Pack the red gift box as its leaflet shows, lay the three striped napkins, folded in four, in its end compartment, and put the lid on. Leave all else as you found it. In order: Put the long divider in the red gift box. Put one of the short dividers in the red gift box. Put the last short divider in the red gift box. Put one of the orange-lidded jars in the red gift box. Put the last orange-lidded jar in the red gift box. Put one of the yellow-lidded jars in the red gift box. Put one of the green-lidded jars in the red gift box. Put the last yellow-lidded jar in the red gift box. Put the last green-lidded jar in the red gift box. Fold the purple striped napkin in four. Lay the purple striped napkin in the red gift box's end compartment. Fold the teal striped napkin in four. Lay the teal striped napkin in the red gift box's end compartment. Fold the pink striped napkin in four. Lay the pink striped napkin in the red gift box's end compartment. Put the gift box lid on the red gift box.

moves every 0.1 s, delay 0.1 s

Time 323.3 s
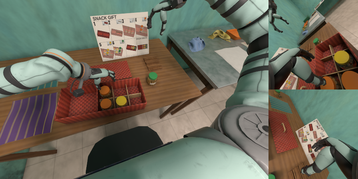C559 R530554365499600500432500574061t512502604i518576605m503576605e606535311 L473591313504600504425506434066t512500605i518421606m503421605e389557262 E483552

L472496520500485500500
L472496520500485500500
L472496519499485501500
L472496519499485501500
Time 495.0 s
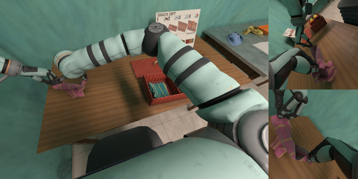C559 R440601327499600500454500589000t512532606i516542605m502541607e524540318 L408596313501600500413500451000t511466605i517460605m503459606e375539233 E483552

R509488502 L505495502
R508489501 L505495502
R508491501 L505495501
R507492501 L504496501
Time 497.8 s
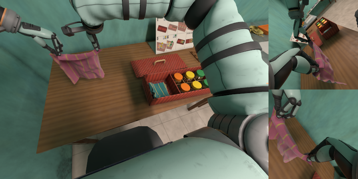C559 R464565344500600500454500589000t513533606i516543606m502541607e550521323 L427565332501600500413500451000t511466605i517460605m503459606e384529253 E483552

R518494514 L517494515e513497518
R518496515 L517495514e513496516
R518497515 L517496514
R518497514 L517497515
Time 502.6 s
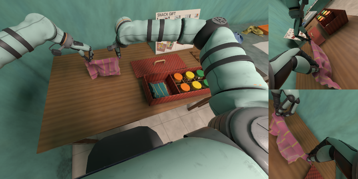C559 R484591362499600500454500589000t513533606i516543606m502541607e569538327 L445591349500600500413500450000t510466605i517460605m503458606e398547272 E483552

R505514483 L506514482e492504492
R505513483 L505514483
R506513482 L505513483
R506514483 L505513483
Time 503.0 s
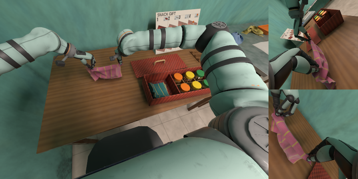C559 R486598354499600500454500589000t513533606i516543606m502541607e571541326 L447598342500600500413500450000t510466605i517460605m503458606e393549268 E483552

R505514483 L506514483
R505513483 L506514483
R505513483 L505513483
R506514482 L505513482
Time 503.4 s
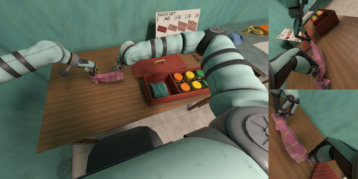C559 R489605347500600500454500589000t513533606i516543606m502541607e573545326 L450605335500600500413500451000t510466605i517460605m503458606e390551264 E483552

R506513482 L506513482
R506513483 L506513483
R505513483e500506500 L505513483
R505513483 L505513482
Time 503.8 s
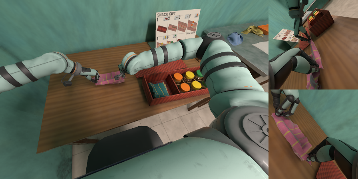C559 R491612340499600500454500589000t513533606i516543606m502541607e575549326 L452612327500600500413500451000t511466605i517460605m503458606e388554261 E483552

R506514482 L506514482
R506514482 L506513483
R505513483 L506513483
R505513483 L506513482
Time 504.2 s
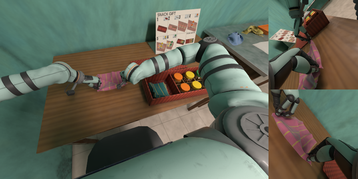C559 R494618332500600500454500589000t513533606i516543606m502541607e575552326 L454618320500600500413500450000t511466605i517460605m503458606e386557258 E483552

R505513482 L505513482
R506512481 L505512482e498504495
R506510481 L506510481
R506509480 L507509479
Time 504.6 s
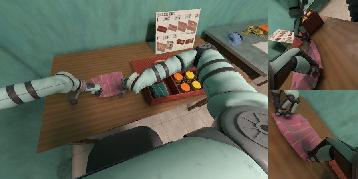C559 R496625325499600500454500589000t513533606i516543606m502541607e576558325 L457625312500600500413500450000t511466605i517460605m503458606e385560255 E483552

R507508479 L507508479
R507506480 L507506480
R506506481e497508499 L506505482
R505505483 L505505483
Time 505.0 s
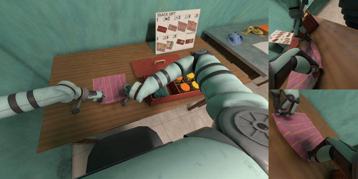C559 R499628316499600500454500589000t513533606i516543606m502541607e576563324 L459628304500600500413500451000t511466605i517460605m503458606e383562252 E483552

R505504485 L505505484
R504503487 L505504486
R504503488 L504503489
R503502490 L503502490
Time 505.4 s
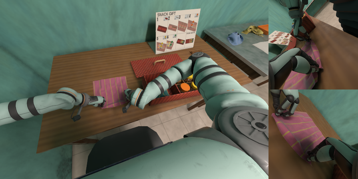C559 R501630310500600500454500589000t513533606i516543606m502541607e575566323 L462631297500600500413500450000t511466605i517460605m503458606e382565249 E483552

R502502492 L503501492
R502501496
L501499498
hold
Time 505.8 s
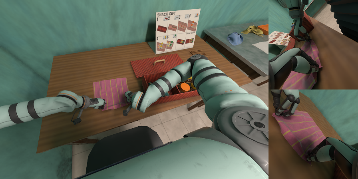C559 R501632307500600500454500589000t513533606i516543606m502541607e575568323 L462632295500600500413500451000t511466605i517460605m503458606e382566248 E483552

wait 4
Rt501519493 Lt504483494
Rt501511496i502496498m501500497 Lt503491496i500501499m501500498
Rt500493499i502511501m500516501 Lt502508500i501484503m500487500
Rt500481499i501519500m500521499 Lt502519499i500477501m501478499
Rt499478499i500521499m501518499 Lt503521500i500476501m500482500
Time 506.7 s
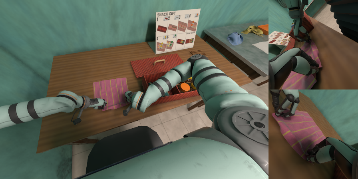C559 R501632308500600500454500589004t513532605i518548606m502549607e575568323 L462632295500600500413500451003t511469605i518455606m503452606e382566248 E483552

Rt499484499i500514499m501513498 Li500486498m500487500
Rt500493499m501506499 Lt500507500i500492499m500494500
Li500497499
hold
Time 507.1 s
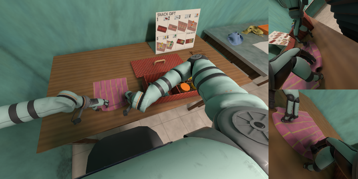C559 R501632308500600500454500589040t513513604i518565605m503565605e575568323 L462632295500600500413500451040t513487605i518435606m503435606e382566248 E483552

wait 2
R500498499
hold
R501498499 L500498499
R501497499 L500497499
L501496499
R500496499 L501496499
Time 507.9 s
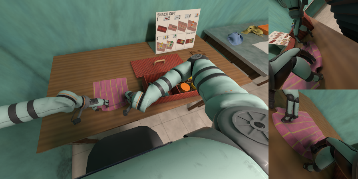C559 R501631307500600500454500589040t513513604i518566605m504565605e575568323 L462631295500600500413500451041t513488605i518434605m503434605e382566248 E483552

R500495499 L501495500
R501493499 L501494500
R501491499 L501491499
R500489499 L500489498
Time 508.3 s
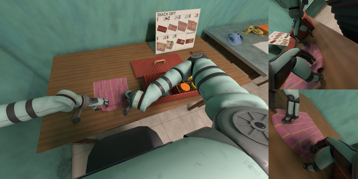C559 R501629307500600500454500589040t513513604i518566605m504565605e575567323 L462630295500600500413500451041t513488605i518434605m503434605e382565248 E483552

R500487499 L500487499
R501486499e498489502 L501486499
R501487499e498489502 L501486499
R500488499 L501488499
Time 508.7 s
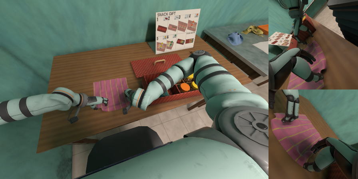C559 R501624307500600500454500589040t513512604i518566605m504565605e575564324 L462625295500600500413500450041t513488605i518434605m503434605e381561248 E483552

R500490499 L501490499
R501493499 L500493500
R501495499 L500496500
hold
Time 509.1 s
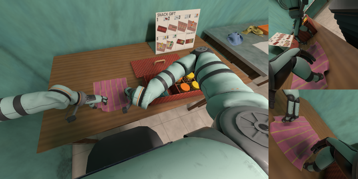C559 R501621307500600500454500589040t513512604i518566605m504565605e575561325 L462621295500600500413500451041t513488605i518434605m503434605e381559248 E483552

hold
R500499499
hold
R500499501 L500498500500498500500
R500498502 L499498501500495500500
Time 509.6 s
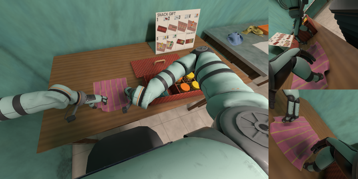C559 R501620307500600500454500589040t513512604i518566605m504565605e575561325 L462621295500600500413500450041t513488605i518434605m503434605e381559248 E483552

R500498503501501500500 L498497502500494500500
R500498503 L497497504500492500500
R499498504 L497497505501490500500
R499498505 L497496505501489500500
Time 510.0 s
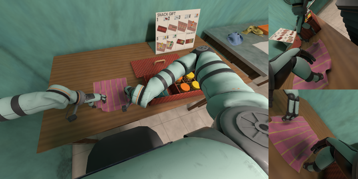C559 R501620309500600500454500589040t513512604i518566605m504565605e575560325 L461620297500600500420500441041t513488605i518434605m503434605e380559247 E483552

R499497506500501500500 L496496506500489500500
R499497506 L496497506500489500500
R499498506 L496497506500489500500
R500498506 L496496506500489500500
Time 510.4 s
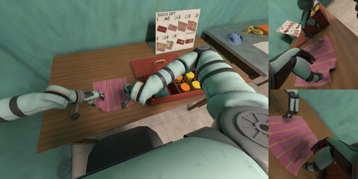C559 R500620312500600500455500589040t513512604i518566605m504565605e576559325 L459619300501600500431500428041t513488605i518434605m503434605e380560246 E483552

R500497506500501500500 L496496506500488501500
R499498506 L496496505500488501500
R499498506 L496496505501489500500
R499498505 L496497506501489500500
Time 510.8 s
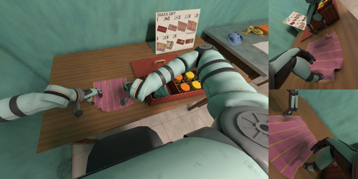C559 R500619315500600500456500590040t513512604i518566605m504565605e576558325 L457618303500600500445500416041t513488605i518434605m503434605e380561247 E483552

R499498505500501500500 L496498506500488500500
R499498506 L497499505500488500500
R499498506 L497499505500489500500
R499498506501501500500 L498499505500489500500
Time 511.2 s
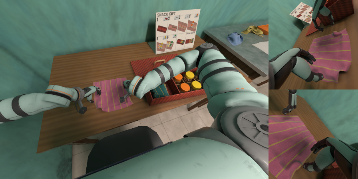C559 R499619318500600500457500590040t513512604i518566605m504565605e577557325 L455618306500600500461500408041t513488605i518434605m503434605e381563247 E483552

R499499506 L498500505500488501500
R499499505 L498500505501488501500
R499499505 L498500505501489500500
R499499506500501500500 L497500505500489500500
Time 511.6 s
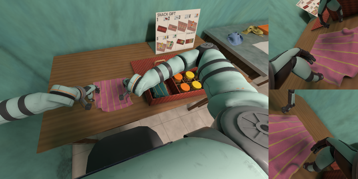C559 R498619321500600500458500591040t513512604i518566605m504565605e577557325 L453618308500600500478500402041t513488605i518434605m503434605e383566249 E483552

R499499506 L497500505500489500500
R499499505 L498500506500488500500
R499499506500501500500 L498500505500488501500
R499499506 L498500505500489501500
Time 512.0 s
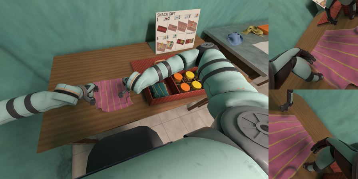C559 R498619324501600500459500591040t513512604i518566605m504565605e577557325 L452619311500600500496500400041t513488605i518434605m503434605e385568252 E483552

R499499505 L498500505501489500500
R499499505 L498500504501490500500e505501507
R499499504500501500500 L498500503500491500500
R499499503e498498501 L499499503500493500500
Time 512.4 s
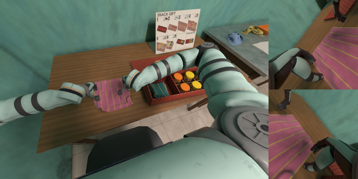C559 R497620327501600500459500591040t513512604i518566605m504565605e576557325 L451620313500600500512500401041t513488605i518434605m503434605e387569255 E483552

R499499502e498498501 L499499502500495501500
R500499501e499499500 L499499501500496501500
L500499500
L501499499500499500500
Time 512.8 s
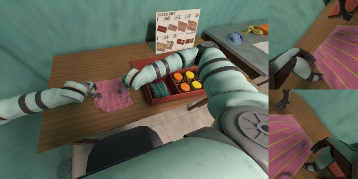C559 R496620328501600500460500592040t513512604i518566605m504565605e576556325 L450620315500600500520500402041t513488605i518434605m503434605e389570257 E483552

L501499499
hold
R500499499t500498500i500502500m500502500 Lt500501500i500498500m500498500
R500503498501501501500 L500502499500502500500
R499506497501502501500t500499500m500502500 L500505499500503500500
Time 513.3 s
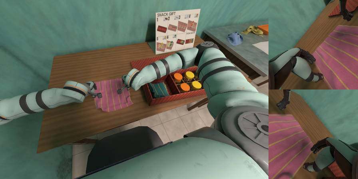C559 R496620328500600500460500592042t513512604i518567605m504566605e576556325 L450620315500600500520500402042t513488605i518433605m503433605e389570257 E483552

R499508495500502500500 L500508499500504500500
R499510494500502500500 L499510500501505500500
R498512495500503500500 L499511500501505499500
R499512496 L500511499500504499500
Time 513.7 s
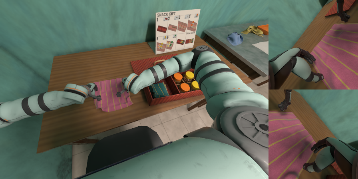C559 R496625326500600500463500593044t513511604i518568605m504568605e574560325 L450625315500600500513500401043t513488605i518433605m503432605e388572255 E483552

R499511497500501501500 L500511499500503500500
R500511497 L500512499
R501510498 L501510499
R501508499 L501508499
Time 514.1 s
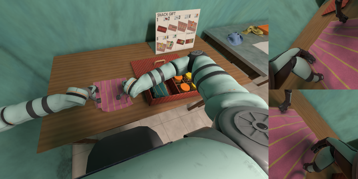C559 R495631325499600500465500594044t513511604i518568605m504568605e573565324 L450631315500600500510500400043t513488605i518433605m503432605e388575253 E483552

R500506499 L500506499
R500503499 L500504499
R500501499
hold
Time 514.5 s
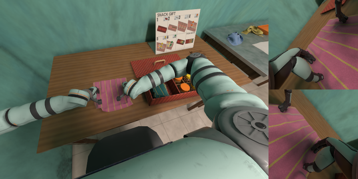C559 R495634326499600500465500594044t513511604i518568605m504567605e573567324 L450634315500600500510500400043t513488605i518433605m503432605e389577253 E483552

hold
Rt500503500i500497500m500498500 L500500500t500497500i500503500m500503500
R501501500t500505500i500495500m500495500 Lt500494500i500505500m500505500
Rt500505500 Li500505500m500505500
Rt500505500i500495500m500495500 Lt500494500i500505500m500505500
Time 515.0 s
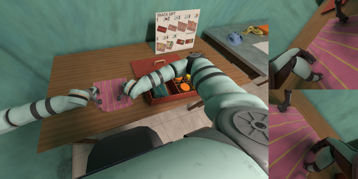C559 R495634326499600500465499594039t513513604i518565605m504565605e573567324 L450634315500600500510500400038t513486605i518436605m503436605e389577253 E483552

Rt500505500i500495500m500496500 Lt500494500i500505500m500505500
Ri500495500m500496500 Li500505500m500505500
Rt500504500i500495500m500496500 Lt500494500i500505500m500505500
Rt500504500i500495500m500496500 Lt500493499i500505500m500505500
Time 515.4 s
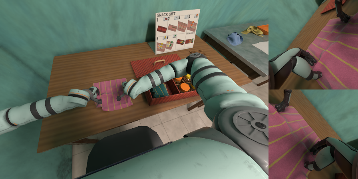C559 R495634326499600500465499594031t513516604i518560605m504560605e573567324 L450634315500600500510500400027t512482605i518442605m503442605e389577253 E483552

Rt500504500i500495500m500496500 Lt500493499i500505500m500505500
Rt500505500i500494500m500496500 Lt500494500i500505500m500505500
Ri500494500m500496500 Lt500496500i500505500m500505500
Rt500505500i500494500m500496500 L501500499t500496500i500505500m500505500
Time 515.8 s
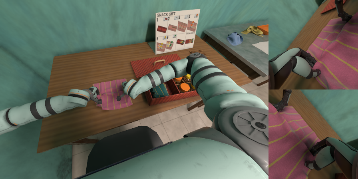C559 R495633326499600500465499594022t512519605i518554606m504555605e573567324 L450634315500600500510500400015t512475605i518448605m503448605e389577253 E483552

Rt500505500i500494500m500496500 Lt500494500i500506500m500505500
Rt500505500i500494500m500495500 Li500506500m500505500
Rt500505500i500494500m500495500 Lt501494500i500506500m500505500
Rt500506500i500493500m500495500 Lt501493499i500506499m500506499
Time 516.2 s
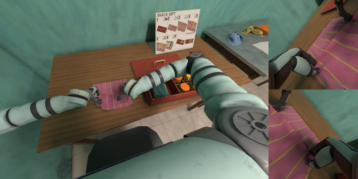C559 R495633326499600500465499594012t512524605i518548606m504550605e573567324 L450634315500600500510500400005t512471605i518454606m503453606e389577253 E483552

Rt500506500i500493499m500495500 Lt500493499i500507498m500506499
Rt500506500i500493498m500495500 Lt500493500m500506500
Rt500507499i500494498m500495500 Lt500498499i500504499
Rt500502499m500495500 Lt501491497i499506498m501503498
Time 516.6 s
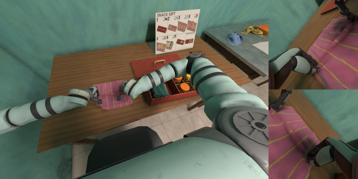C559 R495633326499600500465500594002t512527605i518542605m504544605e573567324 L450633315500600500510500400000t512469606i518456606m503458606e389577253 E483552

Rm500495500 Lt501484494i499510496m501505497
Rt501509498i499497499m500499499 Lt502480493i498512495m501506497
Rt502515496i499495498m500499498
Rt502519494i498492496m500498497
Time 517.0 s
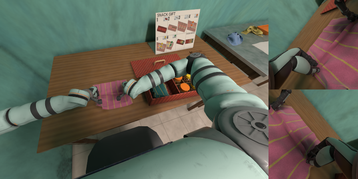C559 R495633326499600500465500594000t512528605i518541605m504540605e573567324 L450634315500600500510500400000t512469606i516457606m504458606e389577253 E483552

Rm500497498 Lm500506497
hold
hold
R501498499 L500498499
R501495499 L500494499
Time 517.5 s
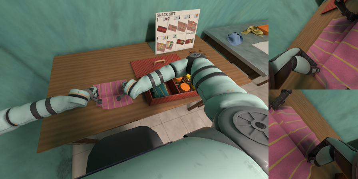C559 R495633326499600500465499594000t510530604i516541605m503541604e573567324 L450634315500600500510500400000t512469606i514457606m503459606e389577253 E483552

R501491499e498493502 L500490500
R500488499e498490503 L500487499
R501485498 L500485498
R501483499 L500484499
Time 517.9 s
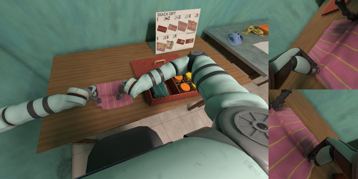C559 R495630325499600500465500594000t511531604i516541605m503541604e573564324 L450630315500600500510500400000t512469606i514457606m503459606e388575253 E483552

R501483500 L500483499
R501483500 L501482499
R500482500 L501482499500499500500
R500482500500499499500 L500482499
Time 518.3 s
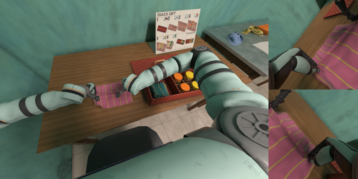C559 R495623326499600500465499594000t511531604i516541605m503541604e573560325 L450623315500600500510500400000t512468606i514457606m503459606e387571254 E483552

R501482500 L500482498500499500500e498487504
R501482500500499500500 L500482498500498500500
R501482501500498500500 L500482498
R501482501 L501482498500498501500
